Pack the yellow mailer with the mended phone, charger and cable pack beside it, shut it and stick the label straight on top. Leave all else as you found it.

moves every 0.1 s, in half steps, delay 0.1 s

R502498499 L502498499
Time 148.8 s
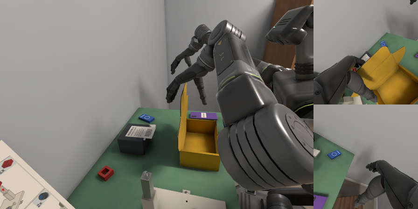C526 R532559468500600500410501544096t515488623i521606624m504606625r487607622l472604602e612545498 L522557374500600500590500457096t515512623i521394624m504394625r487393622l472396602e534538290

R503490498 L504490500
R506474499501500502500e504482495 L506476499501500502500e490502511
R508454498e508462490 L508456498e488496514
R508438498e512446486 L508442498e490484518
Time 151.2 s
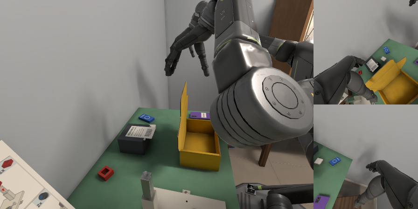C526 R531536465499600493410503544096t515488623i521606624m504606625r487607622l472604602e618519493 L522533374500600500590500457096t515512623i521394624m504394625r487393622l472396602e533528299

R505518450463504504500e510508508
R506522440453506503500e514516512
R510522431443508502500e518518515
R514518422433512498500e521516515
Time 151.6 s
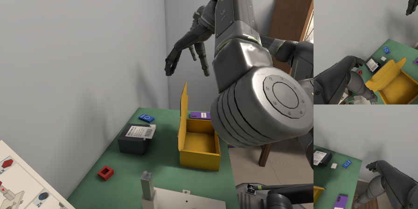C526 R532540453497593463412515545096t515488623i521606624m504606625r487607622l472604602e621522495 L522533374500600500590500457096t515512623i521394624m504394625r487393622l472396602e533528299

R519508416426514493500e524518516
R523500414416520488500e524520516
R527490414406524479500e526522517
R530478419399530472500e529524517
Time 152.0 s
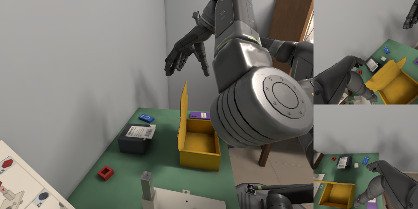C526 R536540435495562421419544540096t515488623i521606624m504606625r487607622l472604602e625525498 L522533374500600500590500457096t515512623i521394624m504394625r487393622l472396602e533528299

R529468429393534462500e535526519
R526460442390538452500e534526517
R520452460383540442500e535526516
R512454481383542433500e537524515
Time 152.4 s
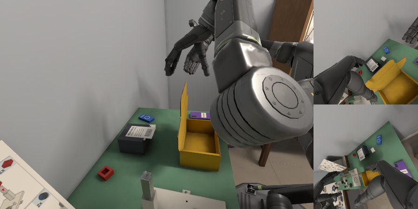C526 R540530422480498402446584509096t515488623i521606624m504606625r487607622l472604602e632530501 L522533374500600500590500456096t515512623i521394624m504394625r487393622l472396602e533528299

R504458502380544425500e543528516
R496470524380544416500e544526515
R490486541379544412500e546526514
R486508555379544407500e544522511
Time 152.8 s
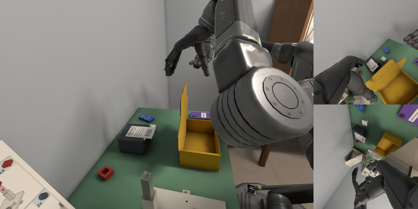C526 R537523427438451438488584447096t515488623i521606624m504606625r487607622l472604602e640534504 L522533374500600500590500457096t515512623i521394624m504394625r487393622l472396602e533528299

R487530564381542406500e543522509
R490556569383542402500
R497574569387542405500
R508592563389542405500
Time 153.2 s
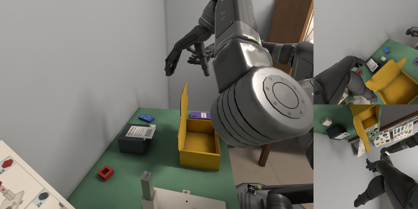C526 R533533442403478494501522403096t515488623i521606624m504606625r487607622l472604602e648537505 L522533374500600500590500457096t515512623i521394624m504394625r487393622l472396602e533528299

R520606556393544408500
R532612546401542413500
R544614534410542416500
R554612524415542420500
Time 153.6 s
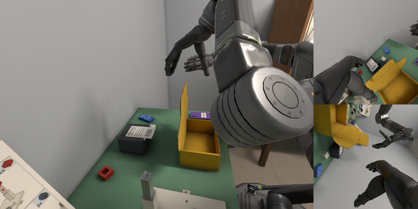C526 R539557453411542516467464413096t515488623i521606624m504606625r487607622l472604602e656540506 L522533374500600500590500456096t515512623i521394624m504394625r487393622l472396602e533528299

R561602512426540428500
R563594504435538434500
R564582499443536441500
R561570493452532447500
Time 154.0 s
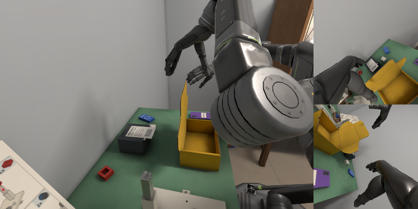C526 R552578454443582506429455447096t515488623i521606624m504606625r487607622l472604602e662542506 L522533374500600500590500457096t515512623i521394624m504394625r487393622l472396602e533528299

R556556492461528454500
R546542491470522462500e512494500
R537530492478516471500e506492499
R524518493484510481500
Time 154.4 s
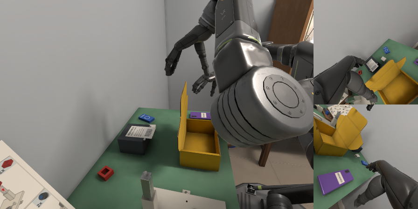C526 R562588453466594494411466469096t515488623i521606624m504606625r487607622l472604602e665542506 L523532374500600500590500456096t515512623i521394624m504394625r487393622l472396602e533528299

R514510496491506489500
R506502499
hold
hold
hold
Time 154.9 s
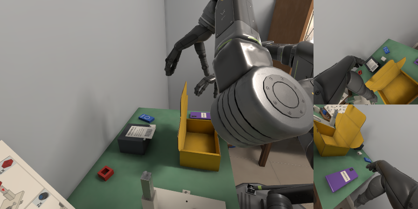C526 R564589452471595491409469472096t515488623i521606624m504606625r487607622l472604602e666542506 L523533374500600500590500457096t515512623i521394624m504394625r487393622l472396602e533528299

hold
hold
R501496497
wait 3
R499500494502492496500t500505501i500495501m500495500r500495500l500497502 L499504487502502503500e509498476
R496504489505480492500i500490501m500490500r500490500l500493504 L495514473501506506500
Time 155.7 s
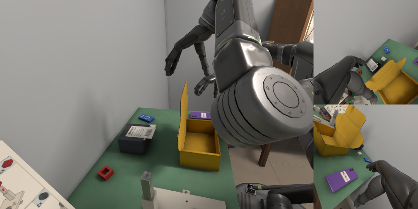C526 R564589452471595491409470471096t515489623i521605625m504606625r487606622l472604602e665542506 L522533374500600500590500456096t515512623i521394624m504394625r487393622l472396602e533528298

R489510478506462487500t500506501i500493501m500495500r500495500l500497502 L489532446503512510500
R484516470509448483500t500506500i500496500m500495500r500495500l500496502 L485544428506518510500
R481518465510438485500t500507501i500499500m500499500 L480554412508520509500
R482518462511432487500t500517502i500492501m500496500 L479556407508520509500
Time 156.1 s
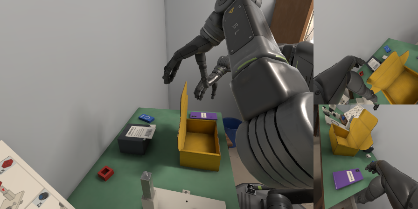C526 R562593447484598489420481443085t515497624i521596625m504598625r488598622l472597606e654540506 L519541362494600504585508447096t515512623i521394624m504394625r487393622l472396602e541535279

R484518461511430491500t500504500i500498500m500499500 L480556409506520510500
R485520460511430491500t500497499i500501500m500499500 L484550416506518510500
R485520460514432492500 L489538434506514510500
R486518464516436492500 L492526456507510508500
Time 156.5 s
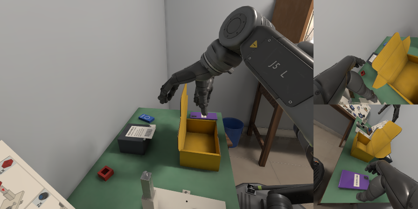C526 R559597439496600492453491412081t515500624i521595626m504596625r488597622l472596606e637543503 L515551346488599509577515438096t515512623i521394624m504394625r487393622l472396602e561539258

R488514472516452495500e423496474 L497512479
R491510482514468496500
R498504492508484498500
hold
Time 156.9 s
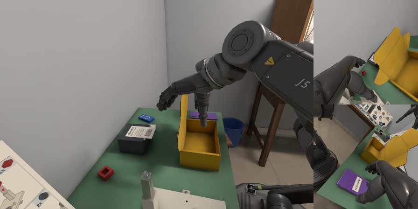C526 R557599435500600500477500403083t515498624i521596626m504596625r488597622l472596606e625542499 L514553343486598511575518437096t515512623i521394624m504394625r487393622l472396602e567538254

hold
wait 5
R504500502 L504496502
hold
hold
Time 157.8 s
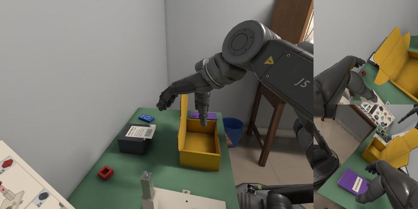C526 R557599436500600500477500403083t515498624i521596626m504596625r488597622l472596606e625542499 L515553343487598511575518437096t515512623i521394624m504394625r487393622l472396602e566538254

hold
R501508502
R503518501
R503532501
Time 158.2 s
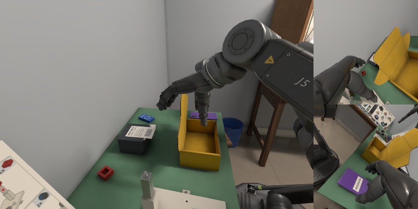C526 R557601436500600500477500403083t515498624i521596626m504596625r488597622l472596606e625543499 L515552343487598511575518437096t515512623i521394624m504394625r487393622l472396602e566538254

R502538499
R500538500
R503536501
R503530501
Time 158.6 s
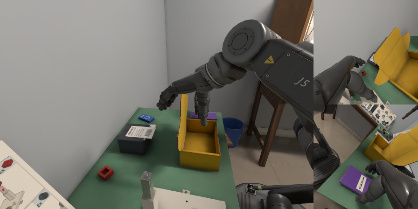C526 R557608436500600500477500403083t515498624i521596626m504596625r488597622l472596606e625547498 L515552343487598511575518437096t515512623i521394624m504394625r487393622l472396602e566538254

R503524501
R501512502
R501504502
hold
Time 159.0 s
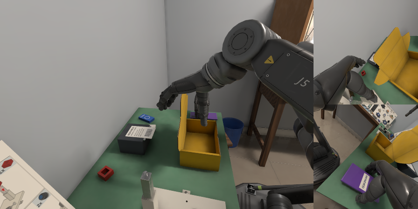C526 R557612436500600500477500403083t515498624i521596626m504596625r488597622l472596606e625549498 L515552343487598511575518437096t515512623i521394624m504394625r487393622l472396602e566538254

hold
R503498501t500504500i500499500m500497500r500497500l500497501
Rt500506500i500496500m500495500r500495500l500495502
Rt500506500m500495500l500495502
Rt500506500i500497500m500495500r500495500l500494501
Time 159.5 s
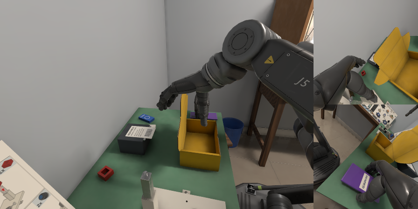C526 R557612436500600500477500403074t515503624i521593626m504592625r488593622l473590609e625549498 L515552343487598511575518437096t515512623i521394624m504394625r487393622l472396602e566538254

Rt500506500i500496500m500495500r500495500l500496500
Rt500506500m500495500r500495500l500497500
Rt500500501i500497500m500495500r500495500l499501499
Rt500499500i500496500m500499500r500495500l499503498
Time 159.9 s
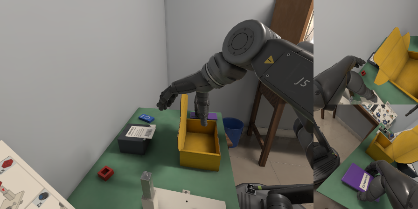C526 R557612436500600500477500403067t515506625i521589626m504587625r488587622l473582611e625549498 L515552343487598511575518437096t515512623i521394624m504394625r487393622l472396602e566538254

Rr499500500l499503498
Rt500499500i500496500m500501500r500501500l499508498
Ri500496500
Rt500509500i500497500m500498500r500499500
Rt501518500i500494500m500495500r500498500
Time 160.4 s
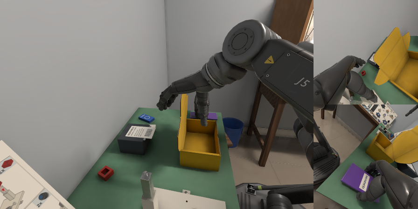C526 R557612436500600500477500403066t515505625i521585626m504587625r487587622l472590609e625549498 L515552343487598511575518437096t515512623i521394624m504394625r487393622l472396602e566538254

Rt501525498i500490499m500493499r500497500
Rt501522498i500488499r500497500l500499500
Rt501522498i500487499m500493499
hold
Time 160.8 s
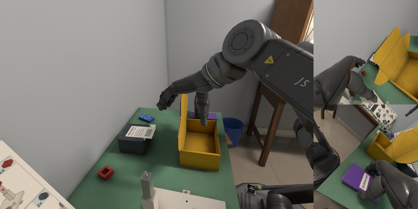C526 R557612436500600500477500403063t515508625i521586625m504586625r487586622l472589609e625549498 L515552343487598511575518437096t515512623i521394624m504394625r487393622l472396602e566538254

Rm500493499r500497500l500499500
Rl500498501
hold
R503492501
R503480501l500501500
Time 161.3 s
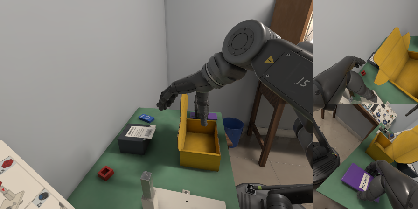C526 R557612436500600500477500403063t515508625i521586625m504586625r487586622l472588610e625549498 L515552343487598511575518437096t515512623i521394624m504394625r487393622l472396602e566538254

R501460497500502500500e502474503
R501440490500506500500
R500426469501518502500
R499424444500536500500
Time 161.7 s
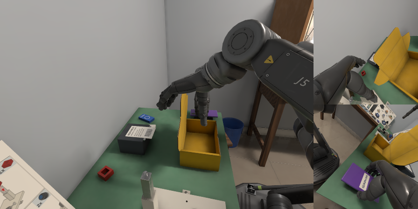C526 R557604434500600500475500403063t516508625i521586625m504586625r487586622l472588610e625543499 L515552344487598511575518437096t515512623i521394624m504394625r487393622l472396602e566537254

R499430424498552501500
R496446416498558501500e472438484
R494458413498560501500
R490464413498562501500t499522497r501497500l500502499e444462466
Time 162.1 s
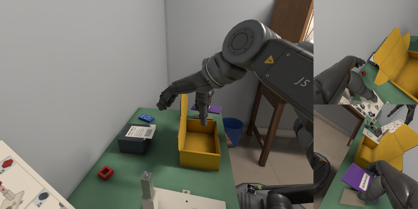C526 R556592420500600501444501417063t516508625i521586625m504586625r487586622l472588610e620532496 L515552343487598511575518437096t515512623i521394624m504394625r487393622l472396602e566537254

R484472416498562501500e431490455
R477480416498566501500e419496443
R468486416498566501500e408494425
R463492415498566501500e404494411
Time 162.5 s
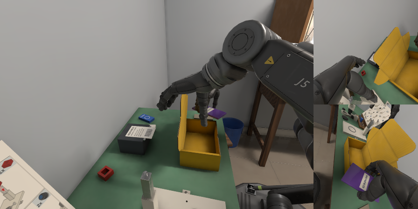C526 R552588404500600501415500447063t515508624i521585625m504586625r488586622l473586610e605529485 L515552343487598511575518437096t515512623i521394624m504394625r487393622l472396602e566538254

R459498420497568499500e406498393
R457500421498568501500e412498385
R456498424498566501500e422498379
R461500428500564500500
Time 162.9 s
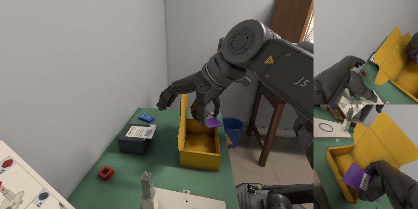C526 R544588388500600500401500488063t515508624i521585625m504586625r488586622l473586610e588529465 L514552343486598511575518437096t515512623i521394624m504394625r487393622l472396602e566537254

R468498435500558500500e446520383
R480498451501544502500e464532412
R490498468499528503500t501522498i499487499r500497500
R497498488
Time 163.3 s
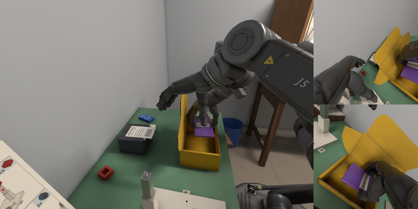C526 R538588376500600501403500523063t515508624i521585625m504586625r488586622l473586610e580534447 L514553343487598511575518437096t515512623i521394624m504394625r487393622l472396602e566538255

R501498497500504500500
hold
hold
R503510501e499524498
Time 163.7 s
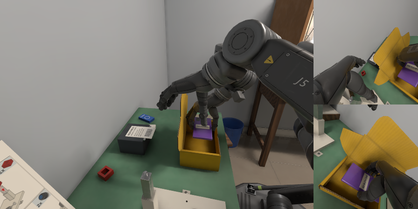C526 R537588375500600501404500526063t515508624i521585625m504586625r488586622l473586610e580534446 L515552344486598511575518437096t515512623i521394624m504394625r487393622l472396602e566538255

R502526503e499546498
R502548503e500564500
R500562504e503574498
R501572502e507580496
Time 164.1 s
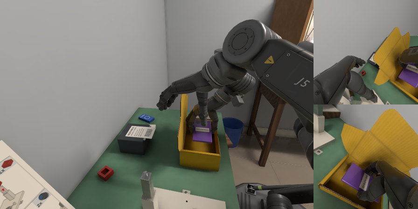C526 R537595375500600501403500526063t515508624i521585625m504586625r488586622l473587610e580545446 L515553343487598511575518437096t515512623i521394624m504394625r487393622l472396602e566538255

R501572502e511584496
R503560501e513578495
R504544502e514566496
R503528501
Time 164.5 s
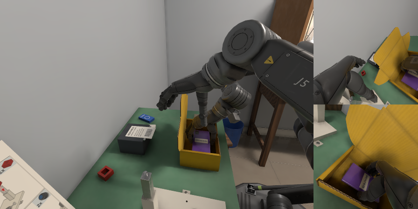C526 R537608375500600501403500526063t515508624i521585625m504586625r488586622l473587610e583560446 L515553343487598511575518437096t515512623i521394624m504394625r487393622l472396602e566538255

R501520502t501516499i500491500m501495500r500498500l500502499
R501510502t500506500i500497500m500498500r500499500l500501500
Rt500499500i500501500m500501500r500501500
R503498501i500501500m500501500r500502500
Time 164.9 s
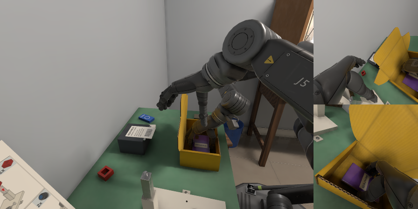C526 R537612376500600501403500526064t515507624i521586625m504586625r487586622l473586610e583562446 L515552343487598511575518437096t515512623i521394624m504394625r487393622l472396602e566538255

Rt500499500i500502500m500502500r500503500l500503499
Rt500498500i500502500m500503500r500503500l500503499
Rt500497500i500503500l500502499
Ri500502500l500501500
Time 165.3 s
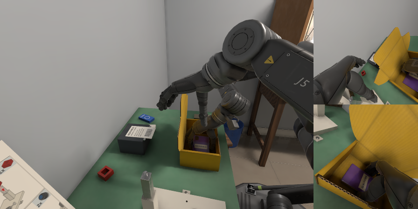C526 R537612375500600501403500526070t515504624i521589625m504590625r487590622l473588609e583562446 L515552343487598511575518437096t515512623i521394624m504394625r487393622l472396602e566538255

Rt500499500i500501500l499501500
Rl499503499
Rl499503499
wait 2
R501484502
R501468502
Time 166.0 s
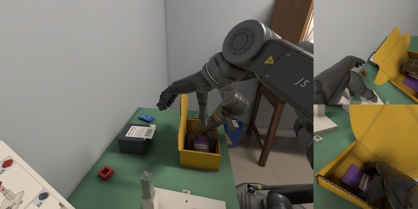C526 R537611376500600501403500526071t515503624i521590625m504590625r487590622l472590609e583562446 L515553343487598511575518437096t515512623i521394624m504394625r487393622l472396602e566538255

R501444502
R503426501e490462499
R505412501e484432500
R509408507e485406507
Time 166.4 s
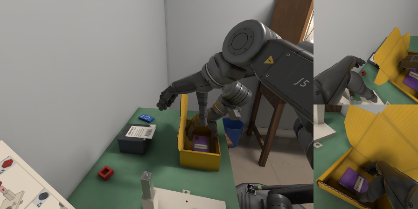C526 R537599376500600500403500526071t515503624i521590625m504590625r487590622l472590609e581554446 L515553343487598511575518437096t515512623i521394624m504394625r487393622l472396602e566538255

R526422528e497412530
R545442552e513442553
R555462576e526472575
R554474589e537488585
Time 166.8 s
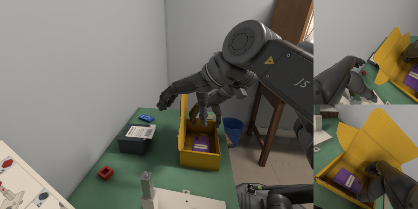C526 R544587384500600500403499526071t515503624i521590625m504590625r487590622l472590609e583542456 L515552343487598511575518437096t515512623i521394624m504394625r487393622l472396602e566538255

R547482593e544494588
R541486587e547496582
R531488568e539496561
R522492545e527496537
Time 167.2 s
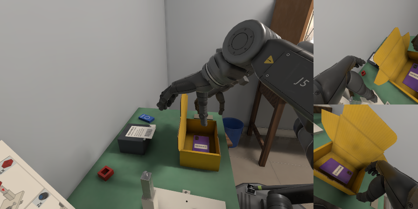C526 R552584400500600500403500526071t515503624i521590625m504590625r487590622l472590609e592541472 L515552344486598511575518437096t515512623i521394624m504394625r487393622l472396602e566538254

R512496523
R505498509
hold
hold
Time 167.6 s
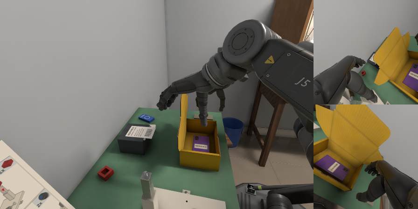C526 R553583403500600500403500526071t515503624i521590625m504590625r487590622l472590609e594540474 L515553343487598511575518437096t515512623i521394624m504394625r487393622l472396602e566537254

B500501504
B500504516
B499507533
B498511549
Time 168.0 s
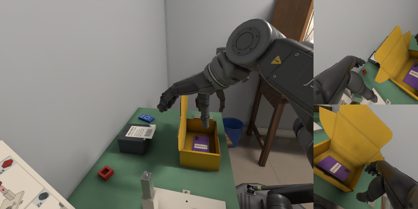C526 R551583398500600500402500522071t515503624i521590625m504590625r487590622l472590609e589540470 L515552337486598510578517440096t515512623i521394624m504394625r487393622l472396602e571537250

B498514561
B498515568
B498515569
B498514565
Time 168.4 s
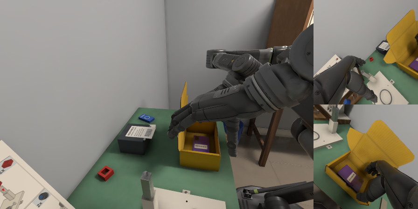C526 R546583374500600501400500503071t515503624i521590625m504590625r487590622l472590609e569540453 L522553307484598508588518456096t515512623i521394624m504394625r487393622l472396602e593537233

B498513557
B499509543
B499506525
hold
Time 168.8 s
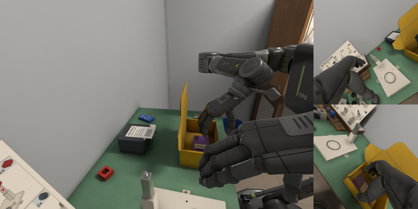C526 R546583357500600501401500490071t515503624i521590625m504590625r487590622l472590609e558540438 L530553288483598506593518468096t515512623i521394624m504394625r487393622l472396602e610537223

hold
hold
hold
hold
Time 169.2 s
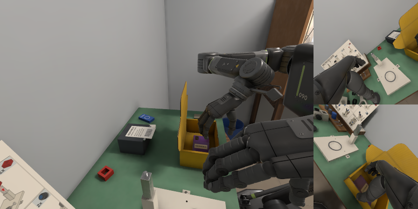C526 R545583358500600500401500490071t515503624i521590625m504590625r487590622l472590609e558540438 L530552288483598506593518468096t515512623i521394624m504394625r487393622l472396602e610537223

hold
hold
hold
R501492518500498500500t500501500i500498500m500498500r500499500l500499500
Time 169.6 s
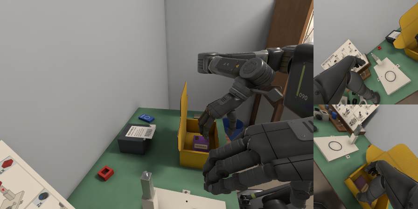C526 R545583357500600501401500490071t515503624i521590625m504590625r487590622l472590609e558540438 L530553288483598506593518468096t515512623i521394624m504394625r487393622l472396602e610537223

R503482536500496500500t500505500i500495500m500495500r500495500l500497500
R505466567500492500500
R508456591500488500500t500501500i500499500m500499500
R511448608500488500500t500506500i500497500m500498500r500499500
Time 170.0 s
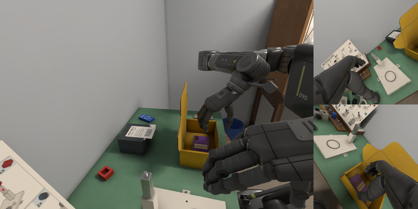C526 R546578368500600501401500485063t515507624i521585625m504586625r487585622l473584611e563538451 L530553288483598506593518468096t515512623i521394624m504394625r487393622l472396602e610537223

R513448611500486500500t500502500i500499500m500499500l499505499e575476621
R511448612500486500500t500507500i500496500m500498500l499504499e589478621
R510450613500486500500t500499500i500501500l499503499
R507452612500486500500i500501500l500499500
